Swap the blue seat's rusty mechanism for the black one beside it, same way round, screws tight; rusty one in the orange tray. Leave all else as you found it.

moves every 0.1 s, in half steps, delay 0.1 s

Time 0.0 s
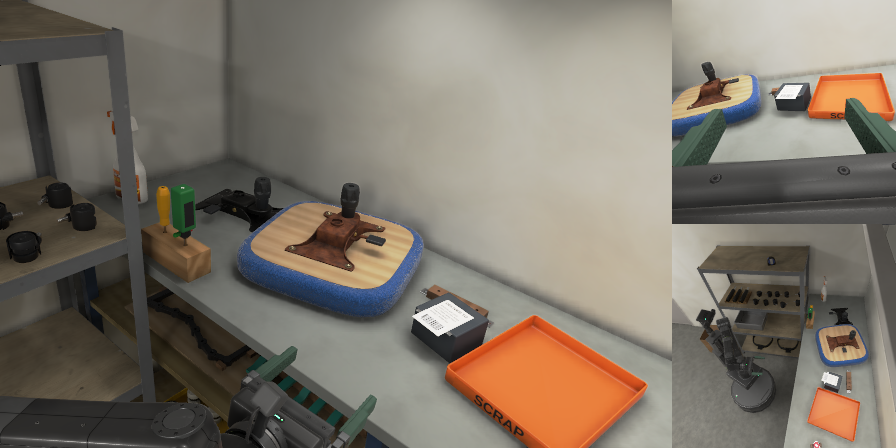C528 R513625376554507584584509446110e389609343

hold
R501498502
R501490502e500490500
R502480499e500478500
R502470499e501468502
R500462500e500462500
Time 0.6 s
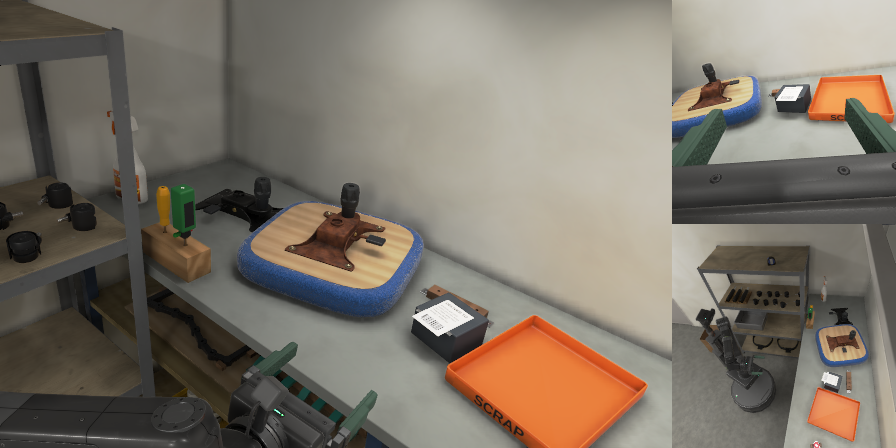C528 R513622376554507584584509446110e389607343

R501454502e499458498
R501446502e499458498
R502452499e500458500
R500460500e500458500
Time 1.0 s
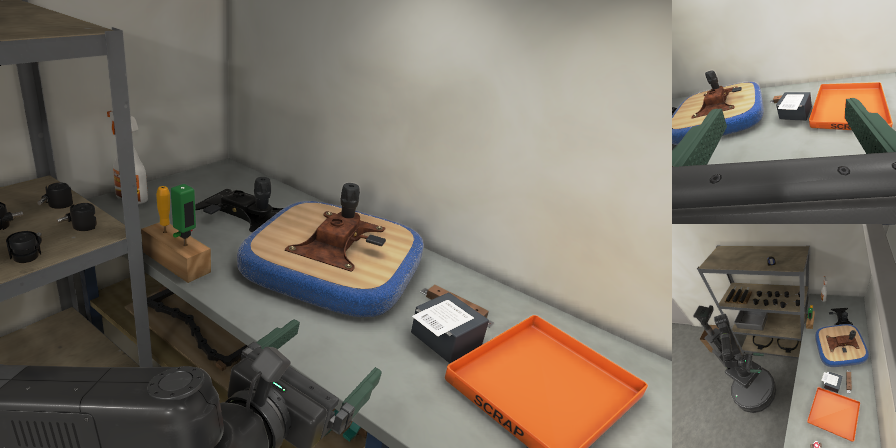C528 R513612376554507584584509446110e389598343

R501462502e500458500
R501458502e500458500
R502458499e500458500
R502458499e500458500
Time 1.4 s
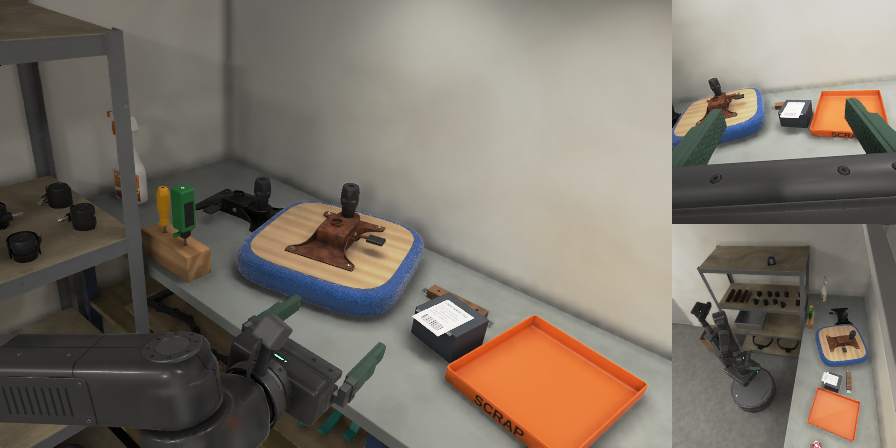C528 R513603376554507584584509446110e389589343

R501460502e500458500
R501460502e500458500
R500458500e500458500
R502456499e500458500
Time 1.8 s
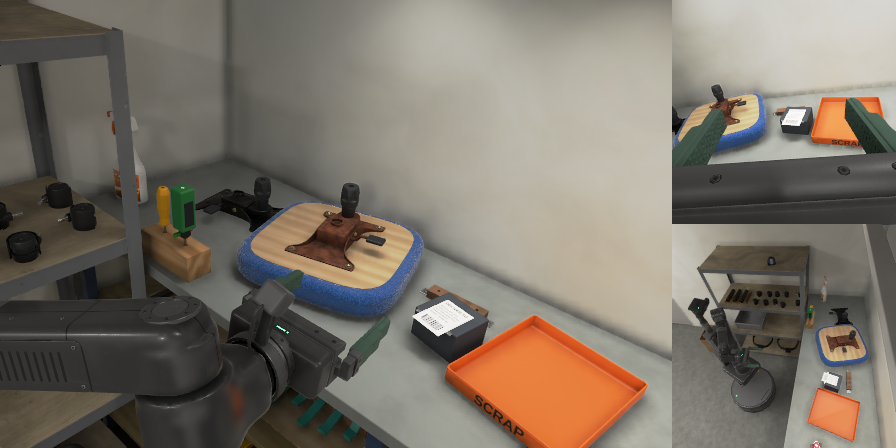C528 R513594376554507584584509446110e389580343

R503460500e500458500
R503462500e500458500
R501458502e500458500
R500458500e500458500
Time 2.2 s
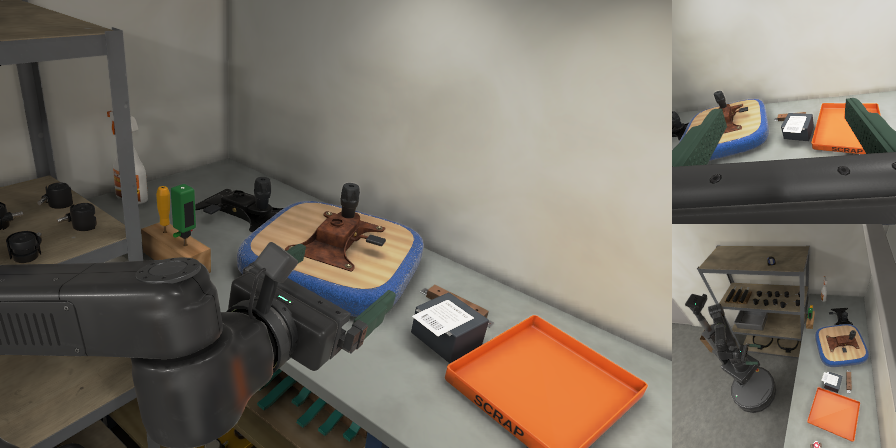C528 R513585376554507584584509446110e389571343

R500458500e500458500
R501458502e500458500
R501460502e500458500
R503462500e500458500
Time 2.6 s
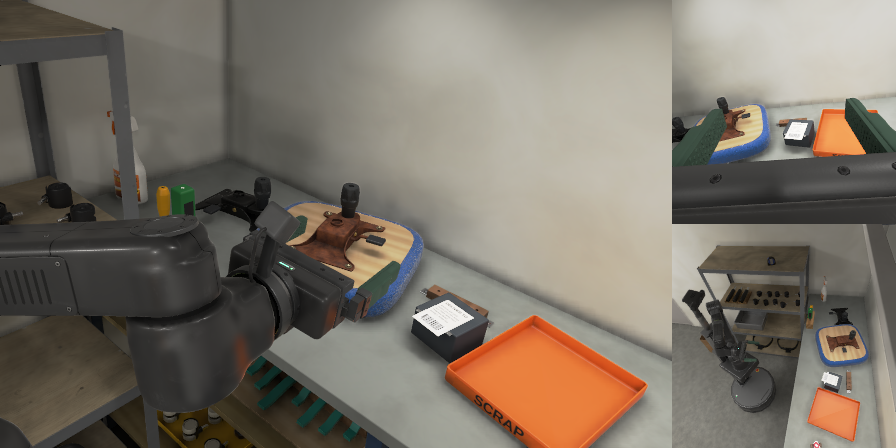C528 R513575376554507584584509446110e389561343

R502466499e501458502
R500474500e501462502
R501484502e500476500
hold
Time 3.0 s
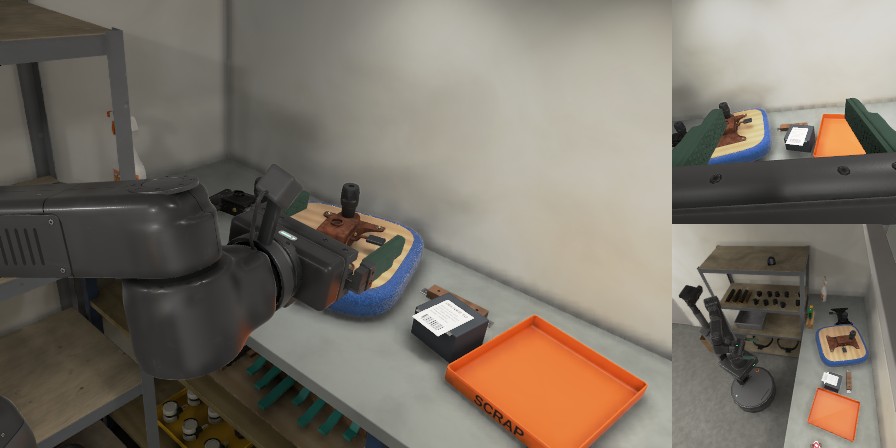C528 R513568376554507584584509446110e389552343

hold
hold
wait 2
R501500502499500498500
R500504506495498497500
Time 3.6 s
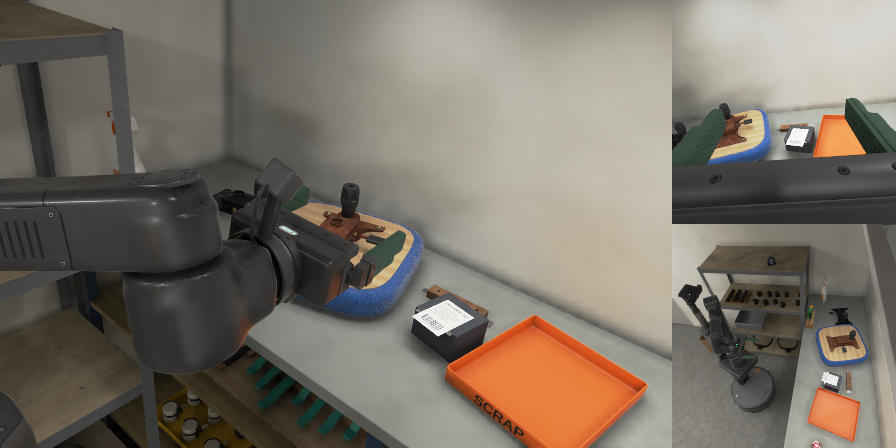C528 R513567376554507584584509446110e389551343

R495510512490494495500
R493516519487490490500
R492524525483488486500
R489528530479484484500
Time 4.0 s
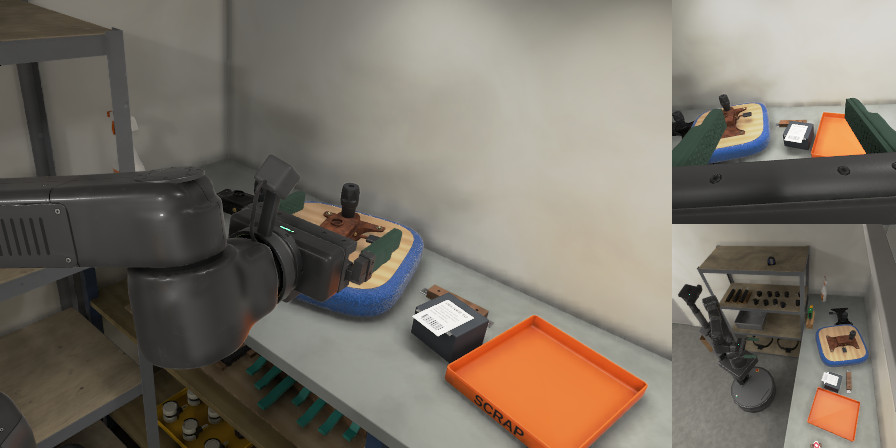C528 R512570379551510586586501449110e389551341

R484532534475480479500
R480536538471476475500
R475542542468472472500
R471546546467468467500
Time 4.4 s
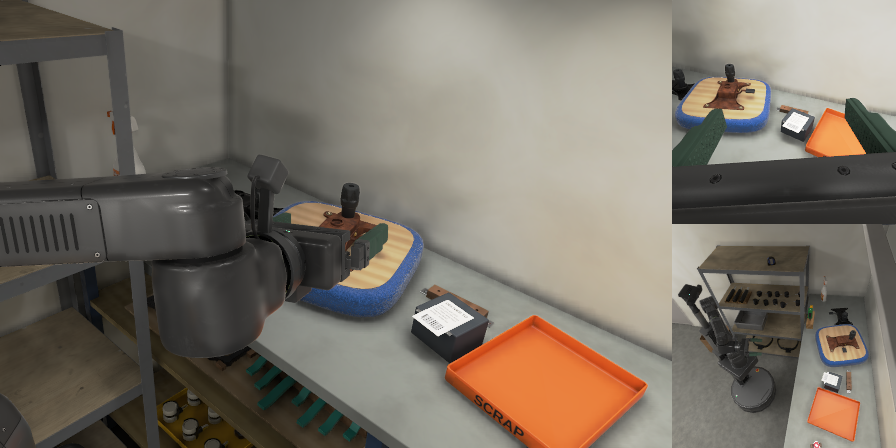C528 R507578387538521590591476467110e392550334

R466548547466464463500
R462552548465458459500
R456554547465454456500
R453556547467450452500
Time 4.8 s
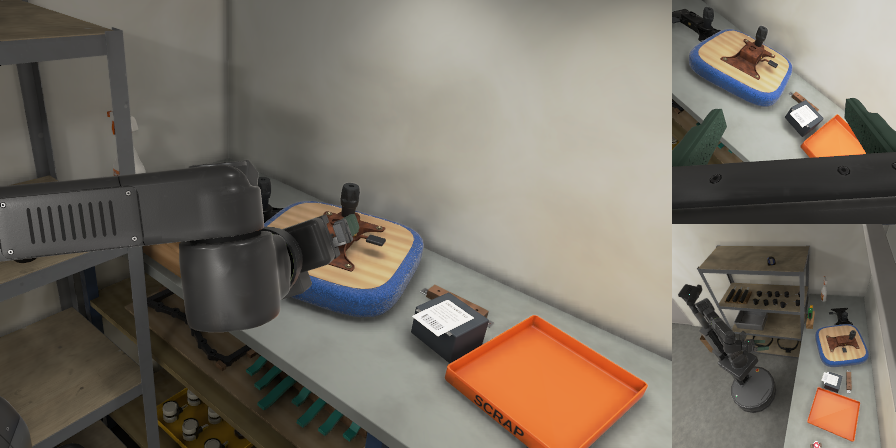C528 R501587396523534591586449498110e396549328

R448554544469444448500
R444556542470440446500
R443556541472436445500
R440554537476430444500
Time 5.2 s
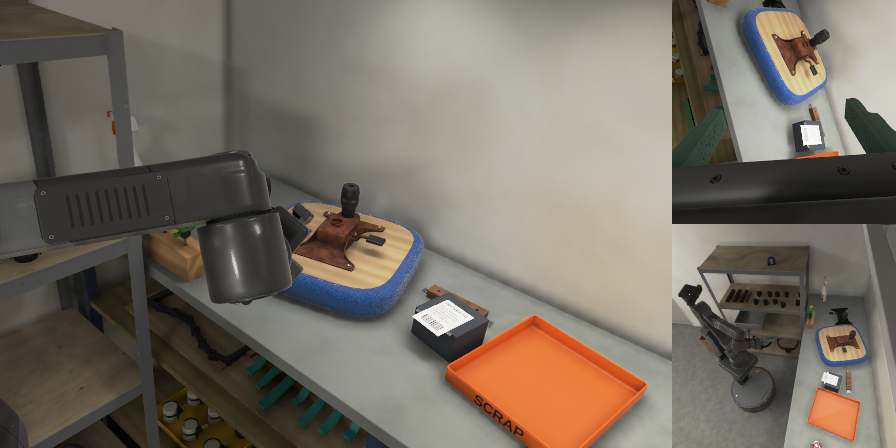C528 R489599406502551586552426542110e403547322

R438552532479428444500
R439550528484426443500
R438548523486422443500
R441546521489420447500
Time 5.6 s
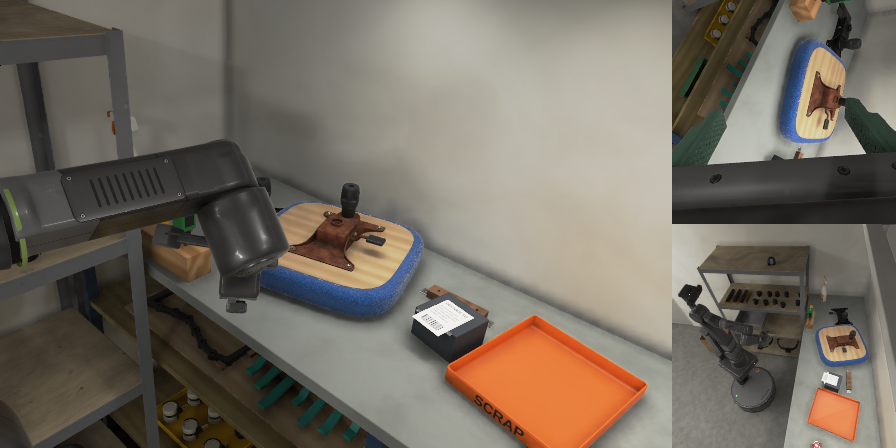C528 R476611413484567573488426566110e412546318

R442542518491420450500
R445538515493422451500
R448534513495422454500
R451530510496424459500
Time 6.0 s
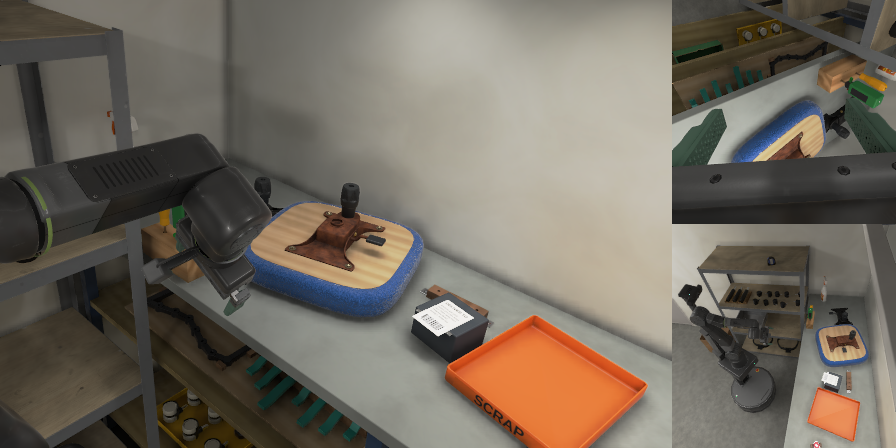C528 R463621417475580554427448544110e420545318

R454528507497428463500
R457524508500430466500
R461522507500434469500
R465518506501440473500
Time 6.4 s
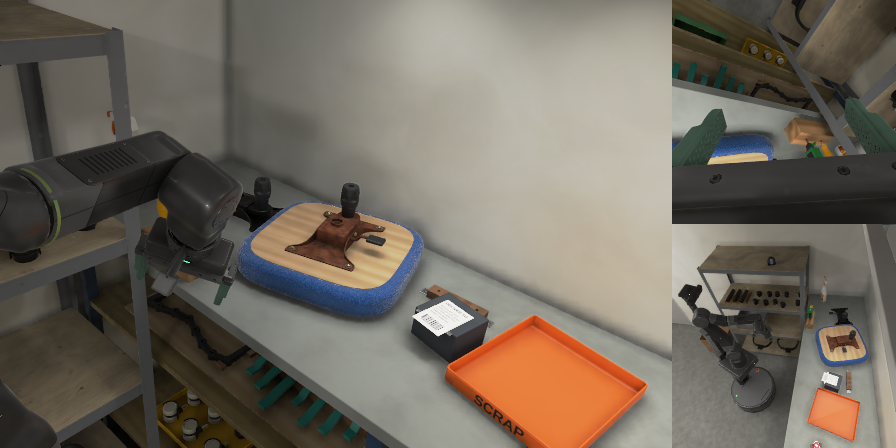C528 R453627419474589538404474495110e426544320

R470516505501446476500
R473512502500452479500
R476510502501458483500
R481508503501466486500
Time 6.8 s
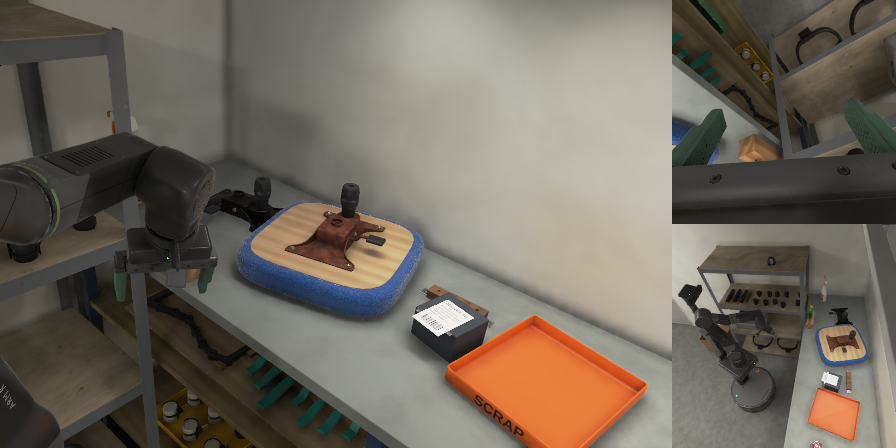C528 R446630421478593528411492455110e429543322

R487506500499474490500
R492504499500482494500
R496502501500490497500
hold
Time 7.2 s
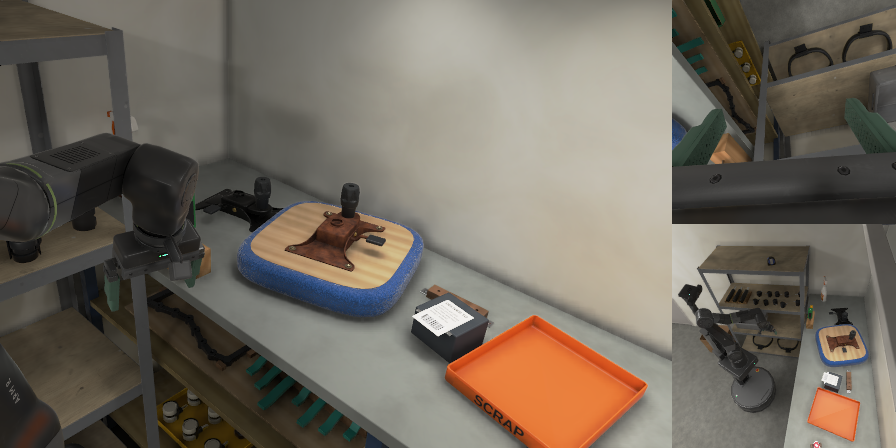C528 R443632421480595524422499437110e431543323

hold
hold
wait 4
B501502500
B503508500
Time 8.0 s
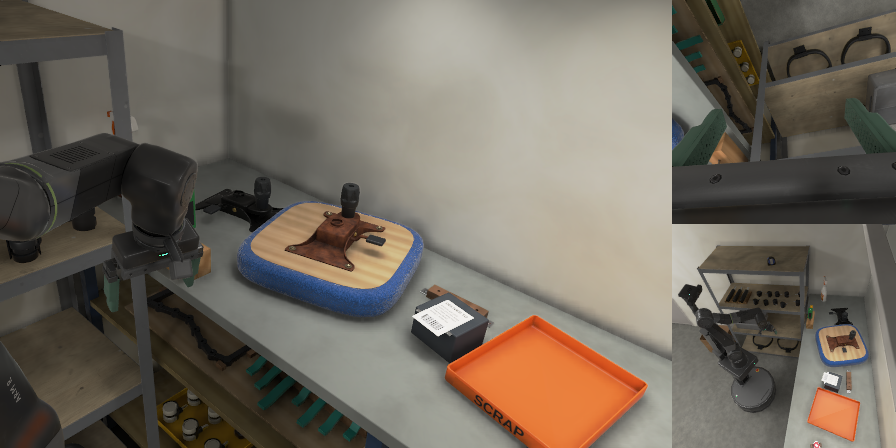C528 R442632421480595523423500436110e431543324

B507517500
B512526501
R501502504 B515535501
B518542501
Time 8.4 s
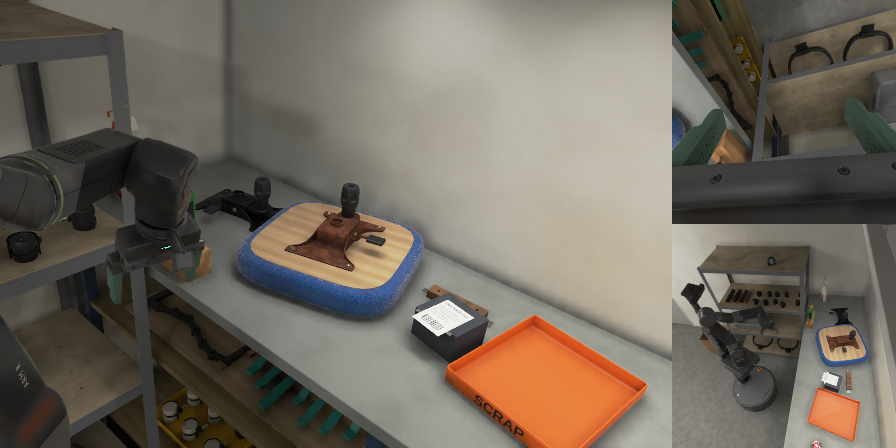C528 R442632428480595524423500436110e430543331

B521548500
B523553501
B525557501
B526560501
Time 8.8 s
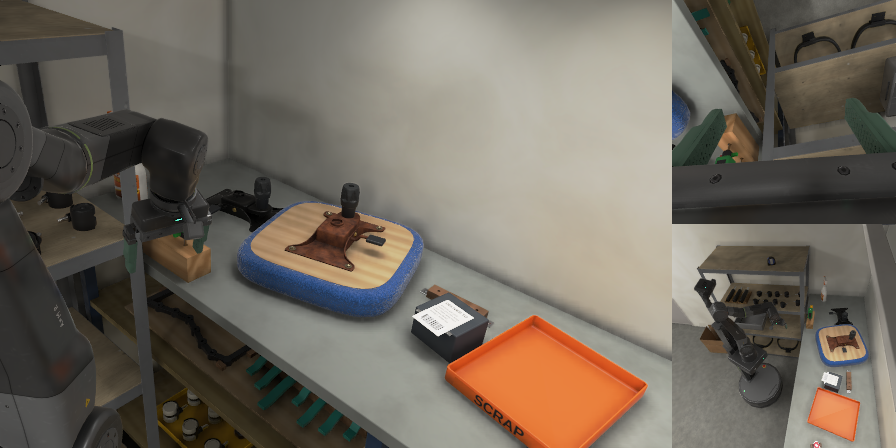C528 R440632450480595524423500436110e429543353

B527562501
B527563501
B527562501
B526560501
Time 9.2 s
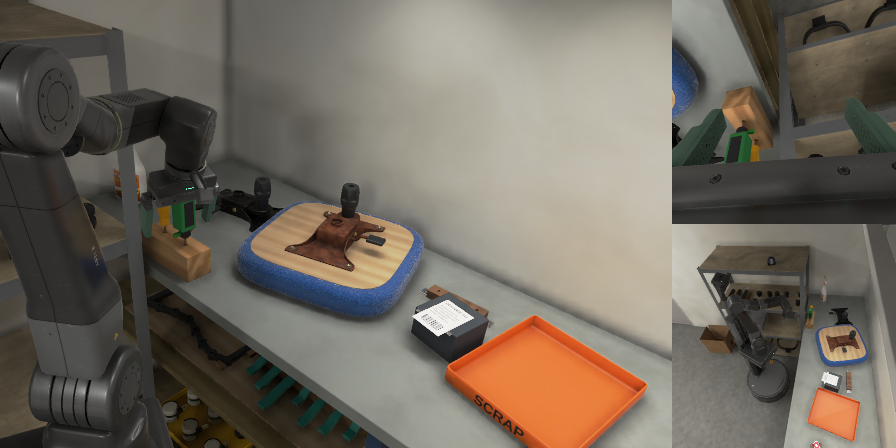C528 R438632480480595523423500436110e427543382

B525556501
B523552501
B520546501
B517539501
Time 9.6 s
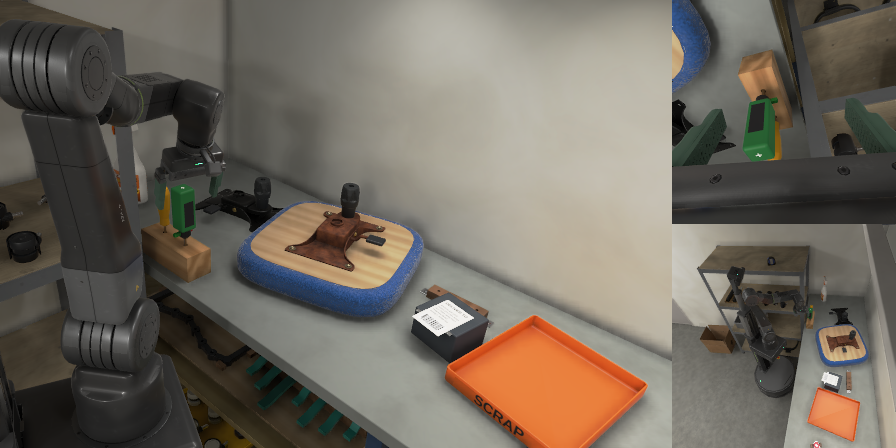C528 R436632507480595523424500435110e425543409

B513531500
B510523500
B506514500
hold
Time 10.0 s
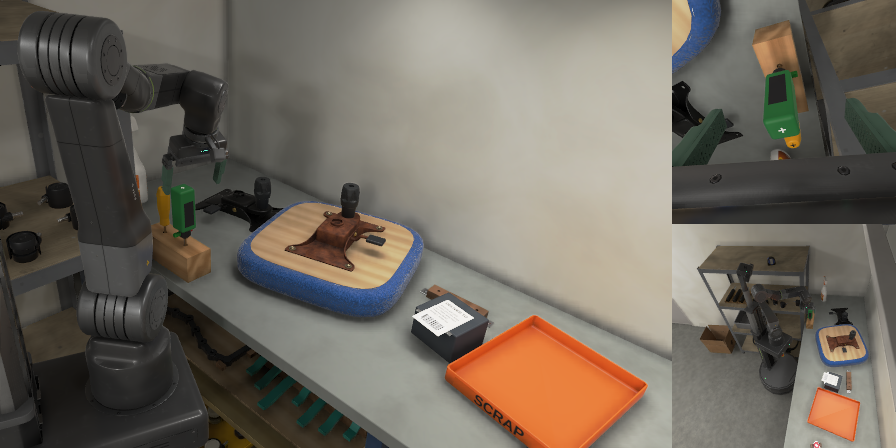C528 R434632523480595523424500435110e424543425

hold
hold
hold
hold
